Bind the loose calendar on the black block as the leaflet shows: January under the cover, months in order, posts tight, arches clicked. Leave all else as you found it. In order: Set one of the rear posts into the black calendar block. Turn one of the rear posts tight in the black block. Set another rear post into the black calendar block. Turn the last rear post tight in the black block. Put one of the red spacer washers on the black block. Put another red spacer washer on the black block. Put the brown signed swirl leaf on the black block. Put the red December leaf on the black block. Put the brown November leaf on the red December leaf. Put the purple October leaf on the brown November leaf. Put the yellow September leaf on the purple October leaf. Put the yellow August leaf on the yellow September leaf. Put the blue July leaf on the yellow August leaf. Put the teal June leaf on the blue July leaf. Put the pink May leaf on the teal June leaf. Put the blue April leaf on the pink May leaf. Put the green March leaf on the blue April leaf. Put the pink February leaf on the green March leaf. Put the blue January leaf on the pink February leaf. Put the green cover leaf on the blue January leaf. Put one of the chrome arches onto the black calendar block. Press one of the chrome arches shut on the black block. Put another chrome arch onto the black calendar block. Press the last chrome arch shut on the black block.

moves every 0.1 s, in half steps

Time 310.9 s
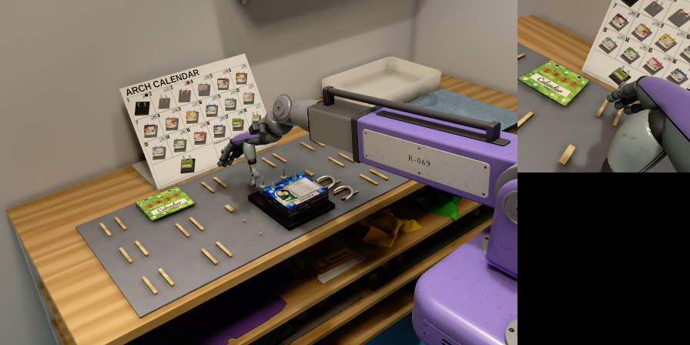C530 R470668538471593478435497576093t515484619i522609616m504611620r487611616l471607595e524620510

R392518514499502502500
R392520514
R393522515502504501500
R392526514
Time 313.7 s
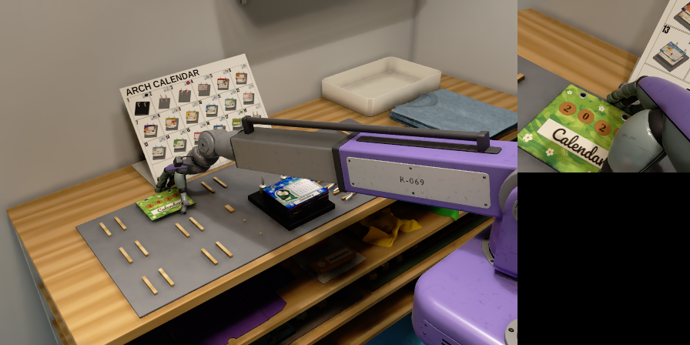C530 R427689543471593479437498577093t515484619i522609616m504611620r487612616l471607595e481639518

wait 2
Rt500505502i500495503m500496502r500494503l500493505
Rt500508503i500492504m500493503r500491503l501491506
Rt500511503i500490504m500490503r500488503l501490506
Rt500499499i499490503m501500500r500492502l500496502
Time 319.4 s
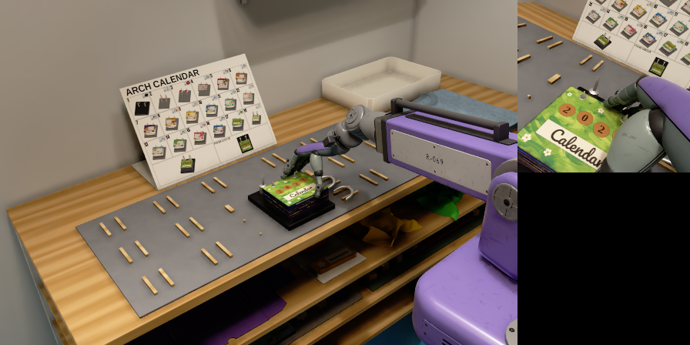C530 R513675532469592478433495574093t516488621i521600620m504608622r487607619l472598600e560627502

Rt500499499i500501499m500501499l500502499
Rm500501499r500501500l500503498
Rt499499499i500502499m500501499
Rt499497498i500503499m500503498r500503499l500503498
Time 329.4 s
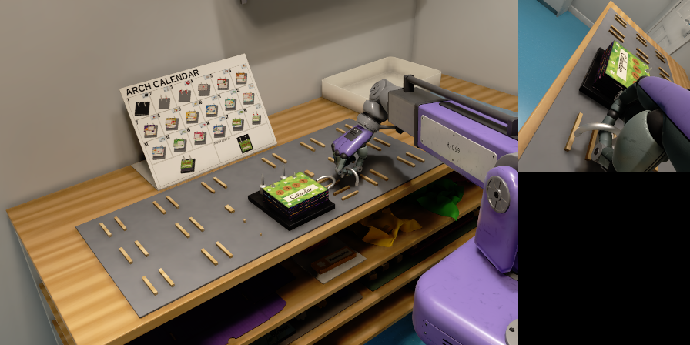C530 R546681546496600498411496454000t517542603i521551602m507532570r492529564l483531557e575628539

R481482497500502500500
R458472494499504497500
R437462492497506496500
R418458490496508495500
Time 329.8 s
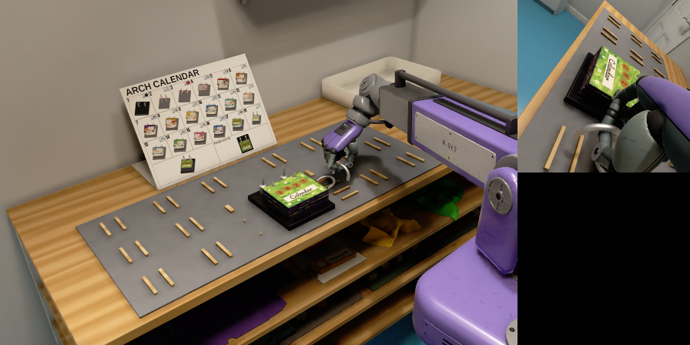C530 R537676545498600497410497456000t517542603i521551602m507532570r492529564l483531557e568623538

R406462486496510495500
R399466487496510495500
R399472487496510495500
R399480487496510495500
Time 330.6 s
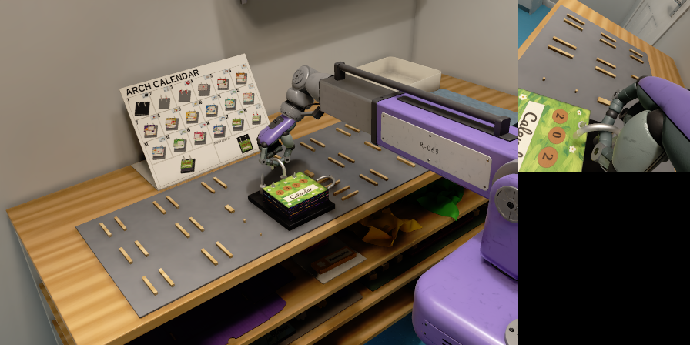C530 R497668540506599490405502469000t517542603i521551602m507532570r492529564l483531557e532616535

R467508494498504499500
R486504497
R496500498
hold
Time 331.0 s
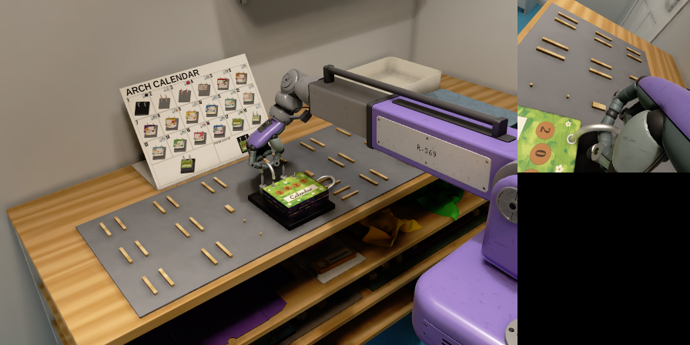C530 R492669539506599489404503471000t517542603i521551602m507532570r492529564l483531557e527617535

hold
hold
hold
hold
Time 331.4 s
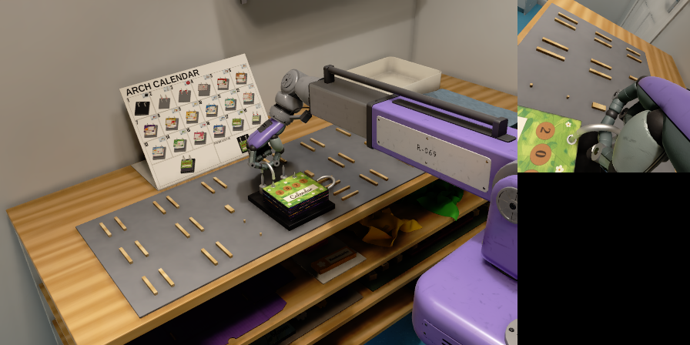C530 R492669539506599489404503471000t517542603i521551602m507532570r492529564l483531557e527617535

R504498500
hold
hold
hold
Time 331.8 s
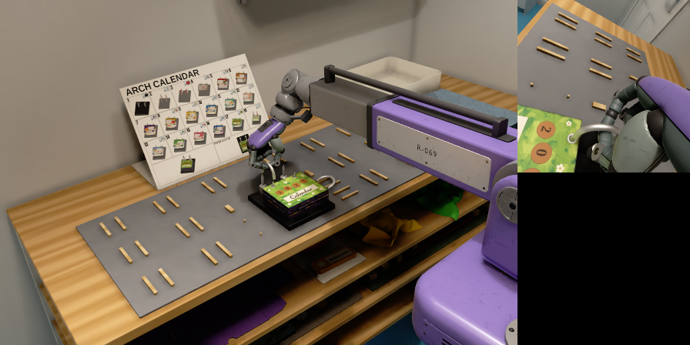C530 R492669539506599489404503471000t517542603i521551602m507532570r492529564l483531557e528617535

R501498498500502500500
hold
R502500501500504500500
R502500501500504500500
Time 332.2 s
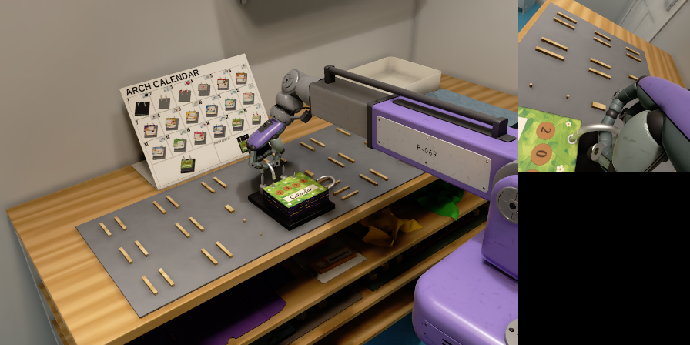C530 R492669539506599489404503473000t517542603i521551602m507532570r492529564l483531557e528617535

R502500501499506502500
R500500500
R500502500502504501500
R501504498
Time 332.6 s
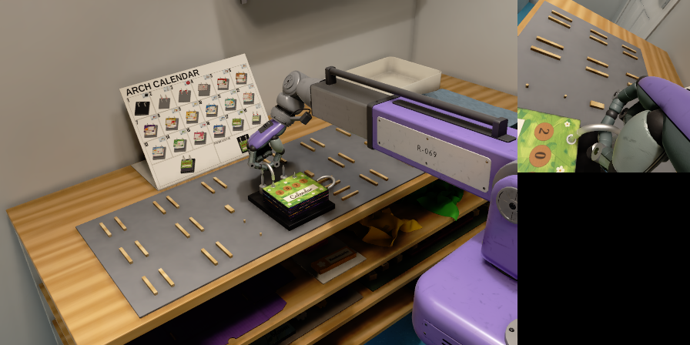C530 R492670539505599489403502476000t517542603i521551602m507532570r492529564l483531557e528618534

R503506499500502500500
R503508499
R503508499
R503508499502500501500
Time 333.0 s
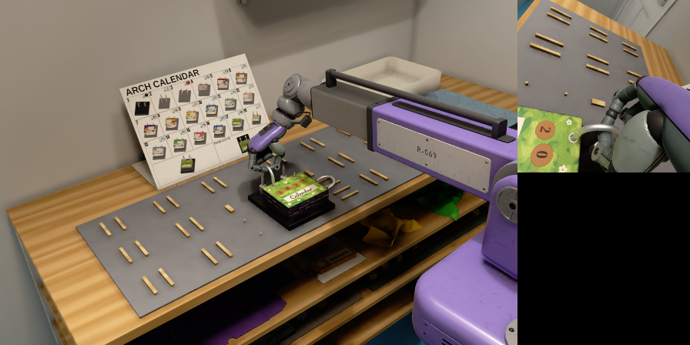C530 R492672539505599488403502477000t517542603i521551602m507532570r492529564l483531557e529620534

R504504497505500503500
R505500496509500505500
R505498494511500505500t501507496
R505498494512500506500
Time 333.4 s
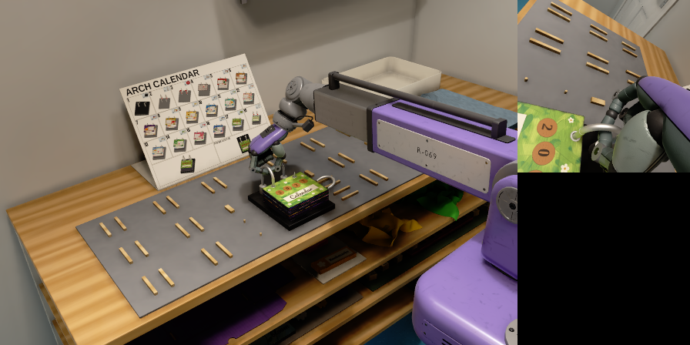C530 R492673539502600494403501477000t517542603i521551602m507532570r492529564l483531557e530620531

R505498496511500505500
R505498496507500504500
hold
R501498498502500501500t502505497i500496497r499500498l500500499
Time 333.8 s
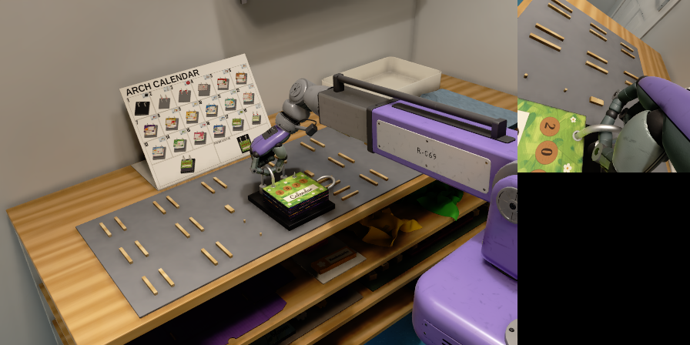C530 R493673538500600499403500477000t517542603i521551602m507532570r492529564l483531557e532620527

Rt501500500i499500499l501500500
Rm500500503r499501500l501500503
Ri499500499m500500505r500501503l501500505
R503500499m500501506r500501504l500500506
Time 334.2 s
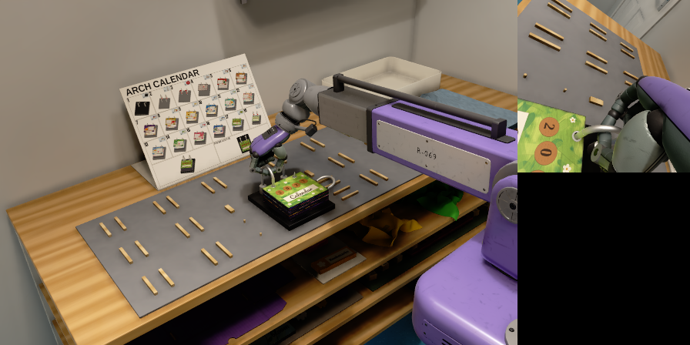C530 R492673538500600500403500477000t517541603i520553602m507532572r492529566l483531558e532620527

R501504498t500501499m500501505r500500503l500500505
R500508500m500501504
R500514500r500500501l501500503
R500518500
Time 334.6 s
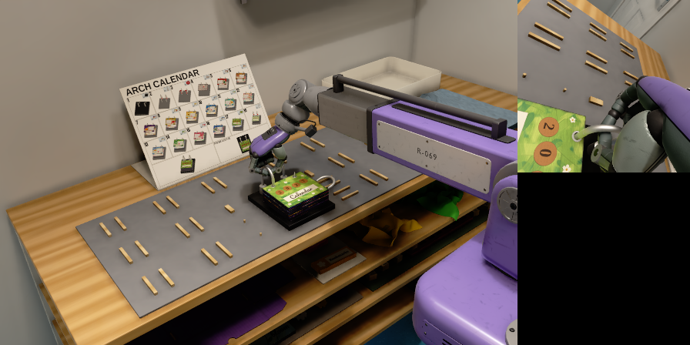C530 R492673538499600500403499477000t517541603i520553602m507533572r492530570l483531562e532621527

R501520498
R501518498
R503518499
Rm500501509
Ri500498499
hold
R503516499
R504510500
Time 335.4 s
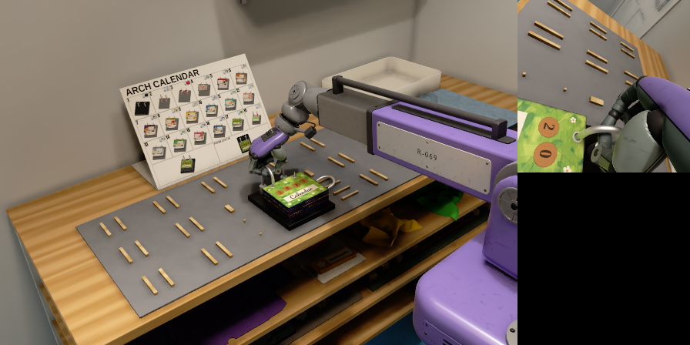C530 R492674538499600500403499477000t517541603i520552601m507532569r492530571l483531563e531621527

R504502500
R505496503t501502500
R504492505
R501492507t501502499
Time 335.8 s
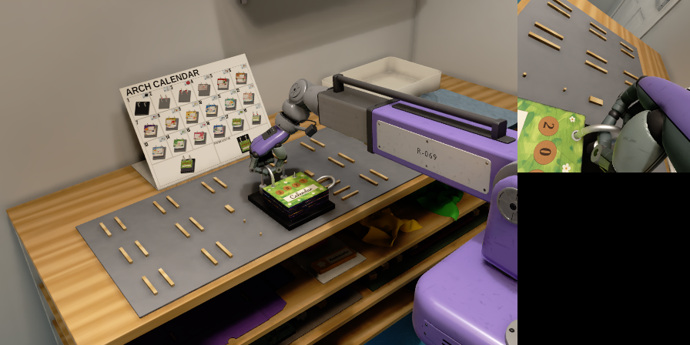C530 R492673539500600500403499477000t517541604i520552602m507533577r492530571l483531563e532620528

R499492506
R500492504
R502492501t501503499i501497499
R502492501t501504498i501496498m500500498r499500497l500500499
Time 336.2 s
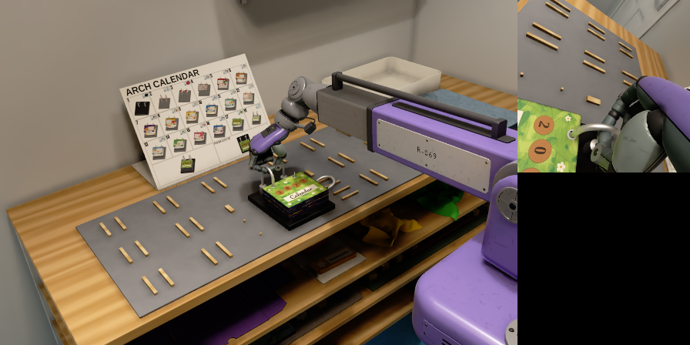C530 R492672540500600500403500477000t518541603i520552602m507533578r492530571l483531563e531619529

R502492501t501505498i501495497m500499496r499499496l501500498
R503492499t501505497i501494496m500499496l501500497
R503492499t501506496m500499496r500500496l501500497
Rt501507495i502493494m500500496r500500496
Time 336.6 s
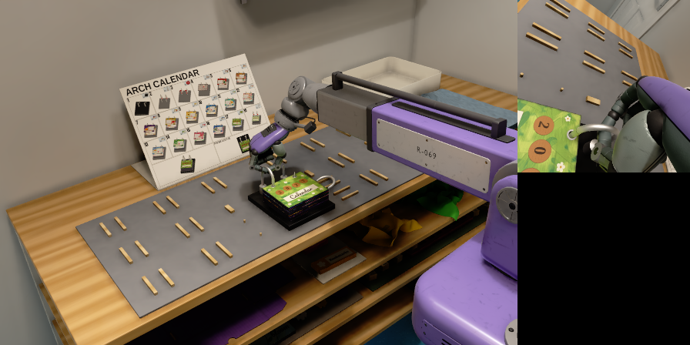C530 R492672540500600500403500477000t518542604i520552603m507532574r492529567l483530559e532619528

Rr500500496l501500498
Rm500500498
R502496501t501506496i501494495m500500501r500500499l500500501
R502500501t501500499i500501499m500501507r500500503l500500502
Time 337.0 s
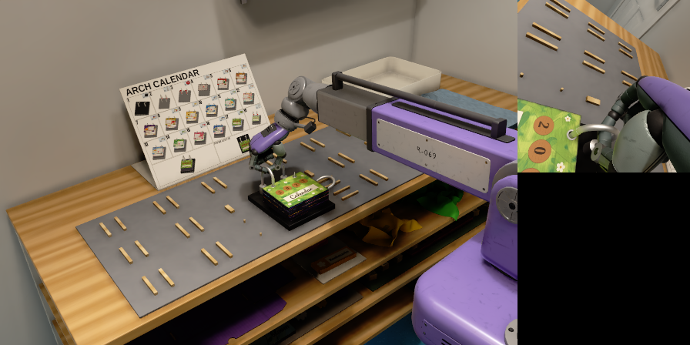C530 R492672540500600500403500477000t517542604i520552603m507532571r492529565l483530557e532619528

Rt500493500i499509501m499503510r499502510l500501508
R503500499t499490502i497512502m499504510r499501508l500502512
Rt499489502i497511502m499503508
Rt500495501i498505501m500501506r500501503
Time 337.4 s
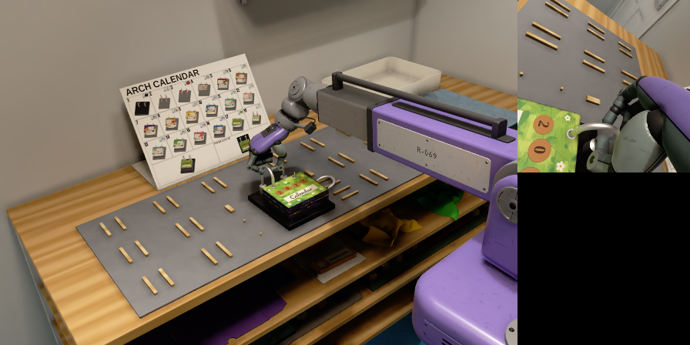C530 R492672540500600500403499477002t517533605i519563604m506536583r491530575l482532567e532619529

R501494498t500499499m500500504r500501503
R501484498l500501502
R503468499t500500499
R503452499l500500501
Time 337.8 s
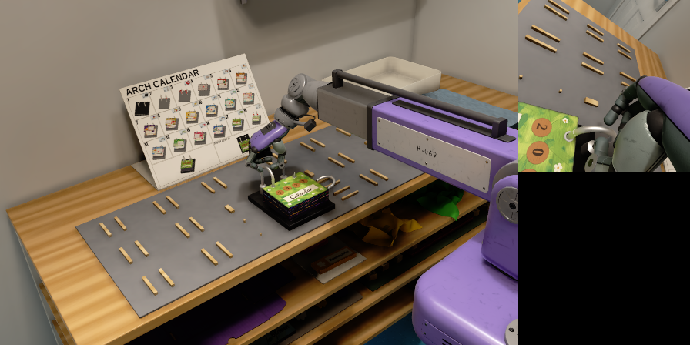C530 R492669540500600500403500477004t517532604i518564605m506536587r491531578l482532570e532617529

R503450499
R503462499
R502476501
hold
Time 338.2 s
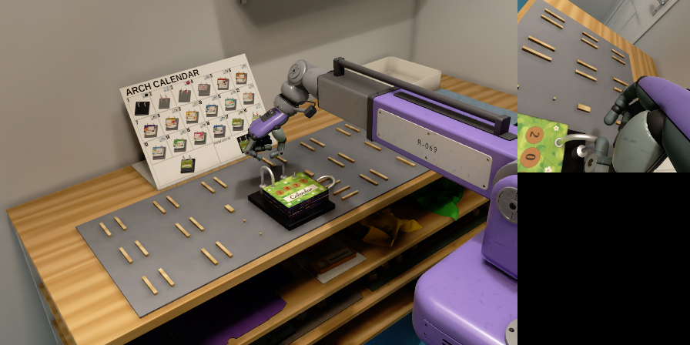C530 R492661540500600500403500477004t517531604i518564605m506536587r491531578l482532570e532610529

R501496498
hold
hold
R512502504500498500500
R523506512500496500500
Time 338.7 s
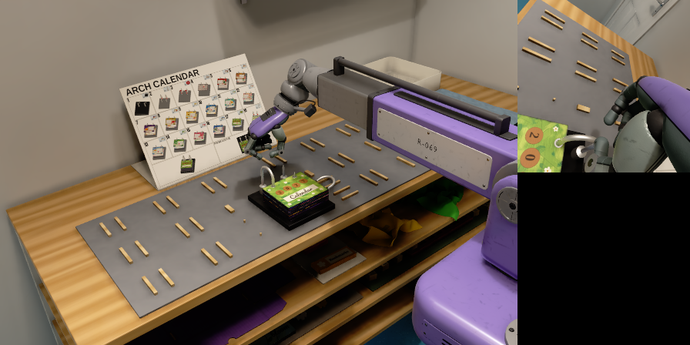C530 R493661540500600500403500476004t517531604i518564605m506536587r491531578l482532570e532610529

R541512521502494501500
R559520530501492503500
R573530537499488502500
R582534542499488502500
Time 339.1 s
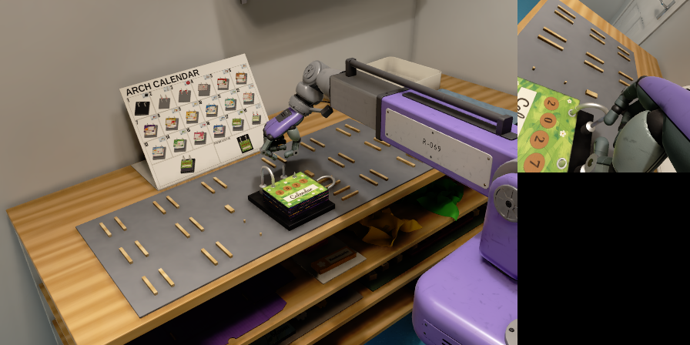C530 R503665546498600500404498471004t517531604i518564605m506536587r491531578l482532570e541614535

R586536544500488500500
R586540544500486500500
R584542543500486500500
R582540542500488500500
